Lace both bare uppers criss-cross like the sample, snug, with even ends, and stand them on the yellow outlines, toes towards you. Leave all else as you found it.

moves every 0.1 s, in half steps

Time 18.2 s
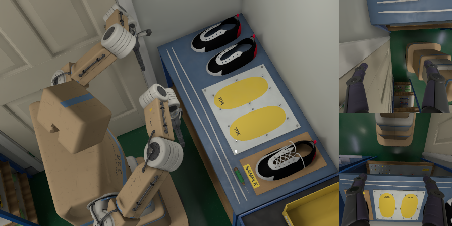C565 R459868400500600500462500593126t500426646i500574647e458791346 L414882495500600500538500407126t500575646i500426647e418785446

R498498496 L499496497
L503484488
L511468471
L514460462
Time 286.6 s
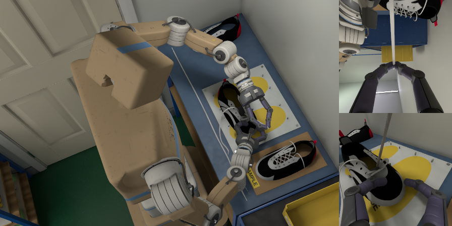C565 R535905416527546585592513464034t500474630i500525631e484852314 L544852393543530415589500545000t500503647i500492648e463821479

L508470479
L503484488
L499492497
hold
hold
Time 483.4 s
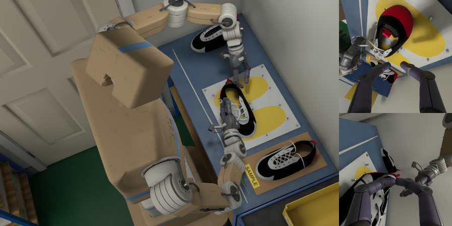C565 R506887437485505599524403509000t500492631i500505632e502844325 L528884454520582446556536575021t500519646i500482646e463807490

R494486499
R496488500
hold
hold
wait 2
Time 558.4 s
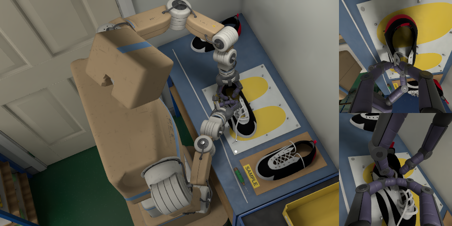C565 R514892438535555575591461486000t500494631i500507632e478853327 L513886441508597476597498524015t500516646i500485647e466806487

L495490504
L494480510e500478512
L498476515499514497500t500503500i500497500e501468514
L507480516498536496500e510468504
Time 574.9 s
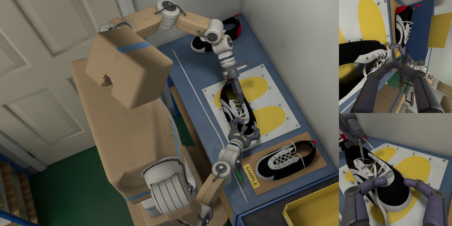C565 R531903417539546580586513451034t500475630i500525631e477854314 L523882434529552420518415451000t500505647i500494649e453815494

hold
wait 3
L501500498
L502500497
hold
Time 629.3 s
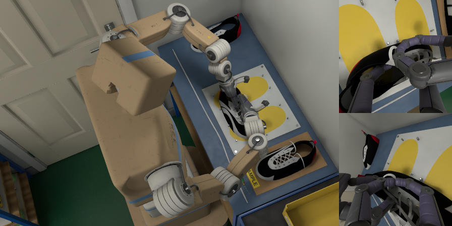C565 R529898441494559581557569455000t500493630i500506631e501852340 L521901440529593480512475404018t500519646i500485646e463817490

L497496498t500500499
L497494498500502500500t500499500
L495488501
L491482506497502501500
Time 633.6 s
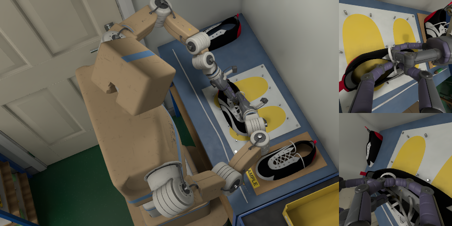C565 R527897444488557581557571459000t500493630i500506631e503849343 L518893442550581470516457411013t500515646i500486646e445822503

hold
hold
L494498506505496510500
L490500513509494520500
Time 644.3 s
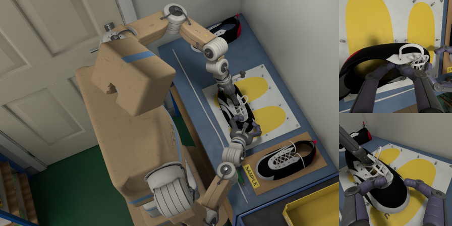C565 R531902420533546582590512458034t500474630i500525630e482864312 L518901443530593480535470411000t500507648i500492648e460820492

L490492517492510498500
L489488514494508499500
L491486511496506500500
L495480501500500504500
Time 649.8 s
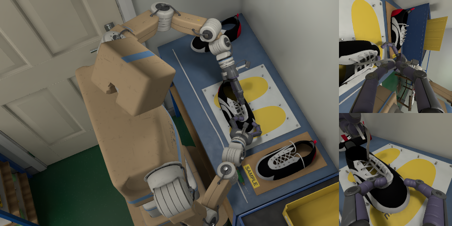C565 R531902420533546582590512457034t500475630i500525630e482864312 L524876430533552421520415452000t500507648i500492648e448825499

Rt500498501 L500490493
L500490493
L500488493
L500488493
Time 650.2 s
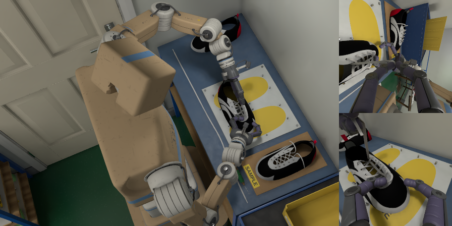C565 R531902420533546582590512457034t500474630i500525630e482864312 L524874429533552421520415452000t500507648i500492648e448824499

L500488493
L498498499
hold
hold
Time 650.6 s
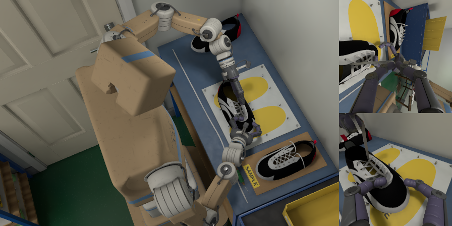C565 R531902420533546582590512457035t500474630i500525630e482864312 L524874429533552421520415452000t500507648i500492648e448824499

R498500499t500499501
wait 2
L498500499
hold
L498500499
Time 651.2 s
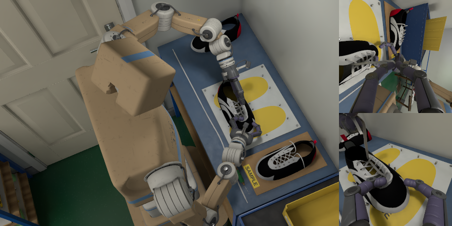C565 R531903420533546582590512458035t500474630i500525630e482864312 L524875429533552421520415452000t500508648i500492648e448824499

Rt500500501
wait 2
R493486489
R488470481 L498498499
R481450474505498496500 L498498499
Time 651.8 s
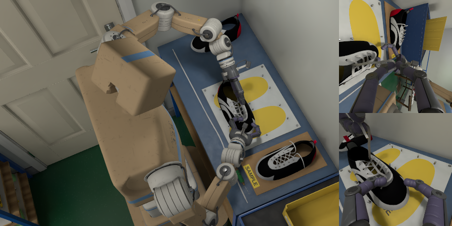C565 R530900418533546582590512458035t500474631i500525630e481864310 L524875430533552421520415452000t500508648i500492648e448824499

R473436467510496492500t500505499i500495500 L500502500
R463420461518494485500 L508520502500498500500
R457410460523492481500t500501499i500499500 L516536505
R453402457528488477500t500502498i500496498 L522546495
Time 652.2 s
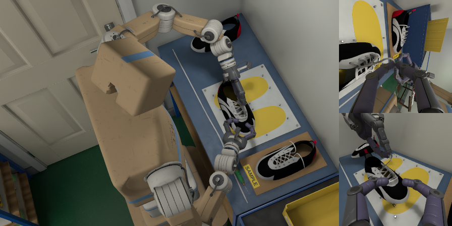C565 R523885412533535588592508462027t500478630i500521630e475863298 L526879430533552421520414452000t500508648i500492648e450826498

R453402457531488477500t500498500i500499500 L523548481
R456412461530488478500t500501500i500496499 L519544472
R463426468525490482500t500501501i500500501 L514534473i500518491
R475448480517494487500t500502500i500498500e500488469 L508520484t500492495i500511494
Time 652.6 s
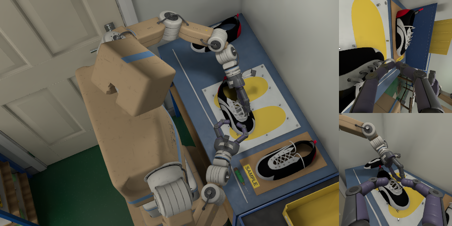C565 R514867404529513595596501471024t500478630i500519630e471860286 L530888426533552421520414453000t500508648i500492648e455829491

R487472490510496495500t500500501i500501501e505492484 Lt500504497i500498497
R495490497504498498500t500501500e505498496 Lt500512499i500489499
Lt500513500i500486500
L498496499
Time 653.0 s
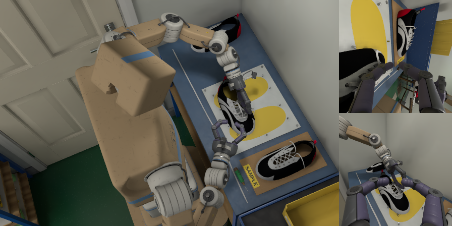C565 R513863403528509596596499472024t500479630i500520631e471859284 L531889425533552421521415452016t500518646i500485646e456830490

L497492501502500501500t500503500i500495500
L496478507508502502500
L493462515516502505500
L485446524525498513500
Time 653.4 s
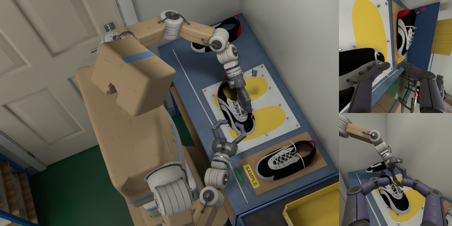C565 R513863403528509596596499472024t500480630i500520631e471859284 L530886427532557424522418448024t500521646i500480646e456827492

L475436534531492522500
L461432544536484534500
L456438546533478539500
L469456532521482527500
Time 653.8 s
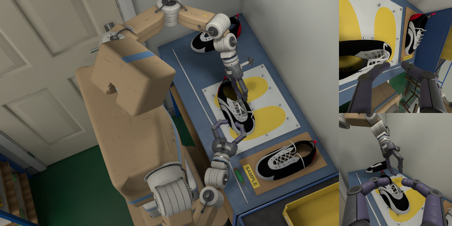C565 R513863403528509596596499472024t500480630i500520631e471859284 L524874436525578442542437434024t500521646i500480646e457814498

L486480515511492513500
hold
hold
R498496499
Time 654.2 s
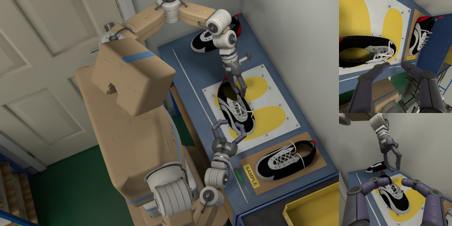C565 R513863403528509596596499472024t500480630i500520631e471859284 L522872438523582447548443433024t500521646i500480646e458811498

R498486499e494492506 L497486498e501490498
R498470499e488478509 L497470498e501474498
R496456500e485466509 L498456499e501458498
R497452501e488460509 L498452499e501454498
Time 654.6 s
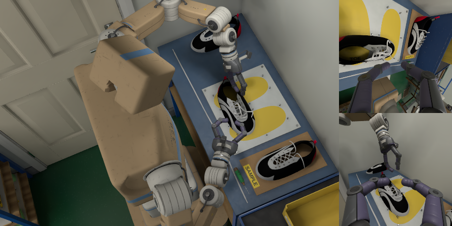C565 R513858403528509596596499472024t500480630i500520631e469855285 L522867438523582447548443433024t500521646i500480646e458806498

R498458499e488460509 L498458499e502458497
R498472499e488472509 L498470499e501470498
Re491492506
hold
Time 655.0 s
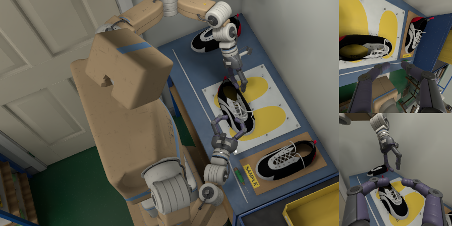C565 R513852403528509596596499472024t500480630i500520631e466849287 L522861438523582447548443433024t500521646i500480646e458800498

hold
hold
hold
L471504494496468502500t500511500i500489500
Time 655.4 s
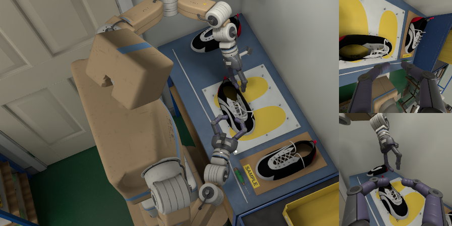C565 R513852403528509596596499472024t500480630i500520631e466850287 L522861438524582447549443434024t500521646i500480646e458800498

L446510488492436505500t500523500i500477500
L438512490482422510500t500532500i500467500
L449510495470426514500t500534500i500464500
L462514500459434524500
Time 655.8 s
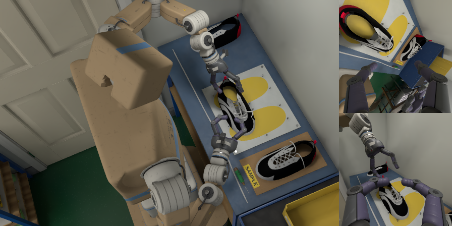C565 R512852403528509596596499472024t500480630i500520631e466850287 L511864437542577453579443477097t500558647i500444648e443809505

R501498498 L475514506452444532500t500513499
L493514512447456540500
L506518518445466548500
L520524521453476558500
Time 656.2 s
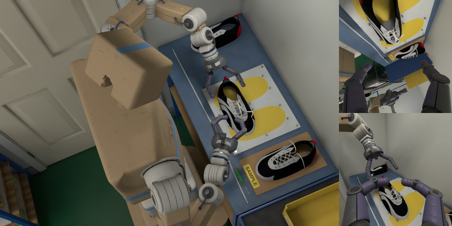C565 R513852403528509596596499472024t500480630i500520631e466850287 L510868440535570438594471520113t500566646i500436647e436813506

L530530520468480565500
L531536510503484565500
L526540500540490557500e636444431
L520540491574490540500e633424420
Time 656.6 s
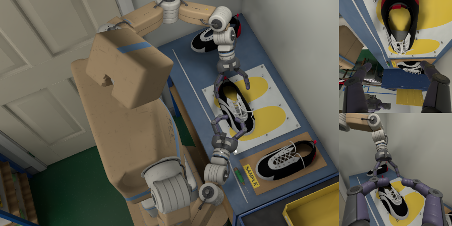C565 R513853403528509596596499472024t500480630i500520631e466850287 L516877442508585448595510531114t500566646i500436647e456808496

L513540489590490525500e619426402
L507526493572492509500e585446414
L503510495544496501500e550464441
L497504501522500499500
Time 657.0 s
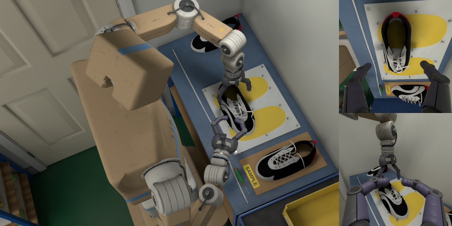C565 R513852403528508596596499472024t500480630i500520631e466849287 L517882441504599488592501538114t500566646i500436647e474797480

hold
hold
L498496499
L498496499
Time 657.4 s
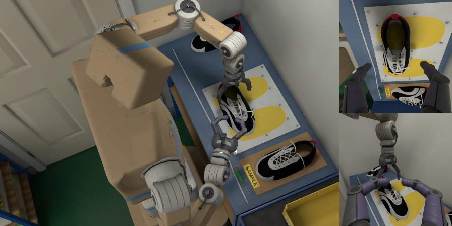C565 R513852403528509596596499472024t500480630i500520631e466849287 L517882441504599489593500537114t500566646i500436647e475796479

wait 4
L497498501
hold
hold
L498530503
L499562506
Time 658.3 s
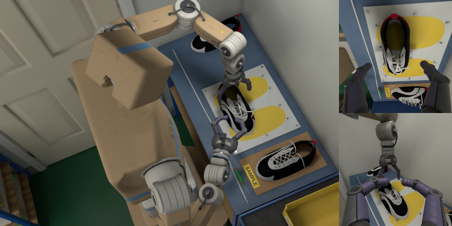C565 R513852403528509596596499472024t500480630i500520631e466849287 L517885441504599489593500537114t500566646i500436647e474797478

L500578504499498502500
L501572503
L499568502
L497558501
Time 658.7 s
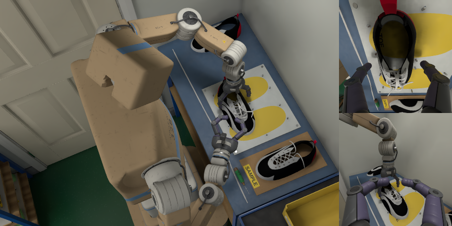C565 R513852403528509596596499472024t500480630i500520631e466849287 L518901442503599489592502538114t500566646i500436647e474806473

L497538498
L498520499
L497506501
hold
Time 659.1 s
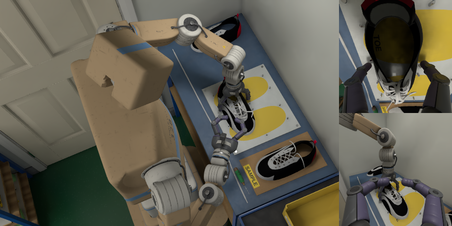C565 R513852403528509596596499472024t500480630i500520631e466849287 L518907442503599489592501538114t500566646i500436647e474809471

hold
Lt500493500i500506500
Lt500487500i500512500
Lt500488500
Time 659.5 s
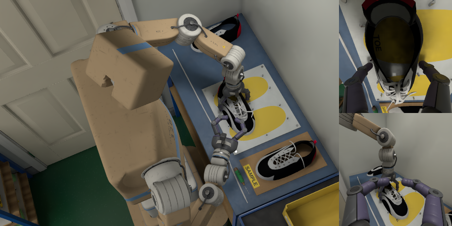C565 R513852403528509596596499472024t500480630i500520631e466849287 L518907442503599489592501538102t500559646i500441647e474809471

Lt500492500i500504500
Lt500503501i500504501
Lt500498501i500514501
Lt500492502i500522501
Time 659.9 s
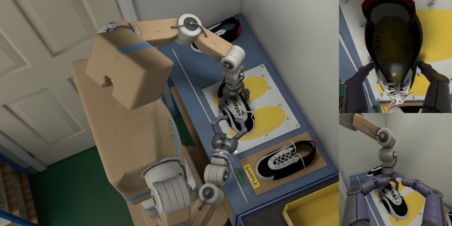C565 R513852403528509596596499472024t500480630i500520631e466849287 L518906442504599489592501538097t500558647i500444647e474809471

Lt500488501
Lt500483500i500521499
hold
Li500521499
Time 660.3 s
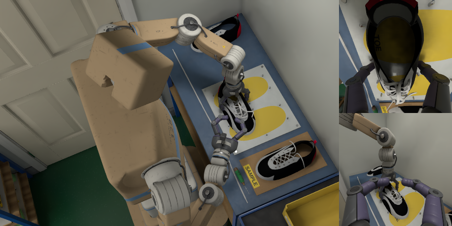C565 R513852403528509596596499472024t500480630i500520631e466849287 L518906442504599489592501538094t500557646i500446647e474809471

Li500522499
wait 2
L497474501
L496452507500496500500
L492446544500478500500
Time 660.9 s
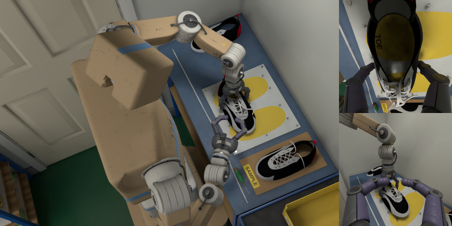C565 R513852403528508596596499472024t500480630i500520631e466849287 L518902443504599489592501539094t500557646i500446647e474807474

L483458581500456500500
L478470601500436500500
L478484594500430500500
L480494586500422500500
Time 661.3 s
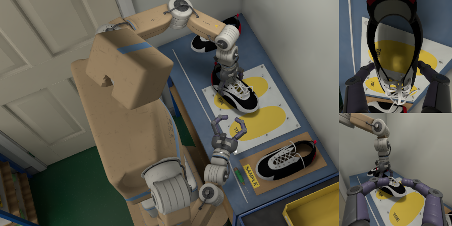C565 R513852403528509596596499472024t500480630i500520631e466849287 L515896461508599492569500572094t500557646i500446647e465805488

L481500577500422500500
L484498577502420501500
L485496578502420501500
L487496579500420500500
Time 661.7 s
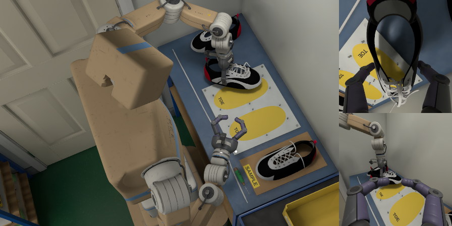C565 R513852403528509596596499472024t500480630i500520631e466849287 L512896477511599498520500598094t500557646i500446647e458806495

L489502580500424500500
L490514585502430501500
L494524583502442501500
L496532561500462500500
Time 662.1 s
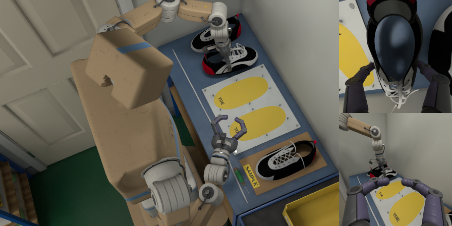C565 R513852403528509596596499472024t500480630i500520631e466849287 L511899495510599503470500595094t500557646i500446647e455808497

L497530528501484498500
L498518508
L498508499
hold
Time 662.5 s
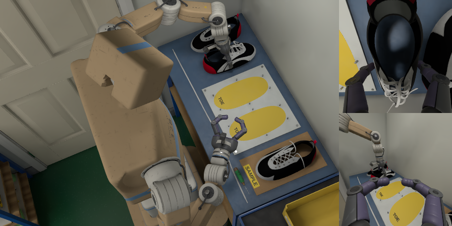C565 R513852403528509596596499472024t500480630i500520631e466849287 L511904499510599504463500593094t500557646i500446647e455810496

hold
hold
hold
hold
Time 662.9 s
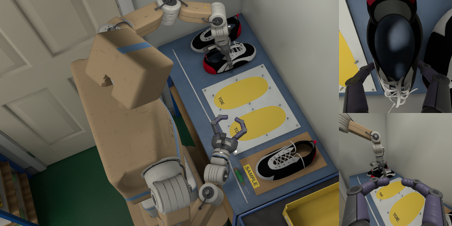C565 R513852403528509596596499472024t500480630i500520631e466849287 L511904499510599504463500593094t500557646i500446647e456810496

L498494496
hold
hold
L499496497
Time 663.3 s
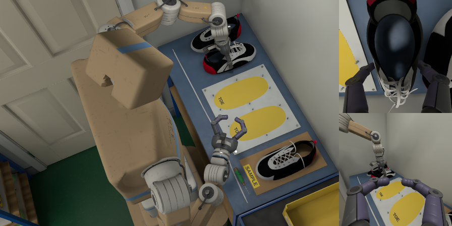C565 R513852403528509596596499472024t500480630i500520631e466849287 L511904499510599504463500593094t500557646i500446647e455810496

hold
hold
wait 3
L498498499499500502500
L498500499
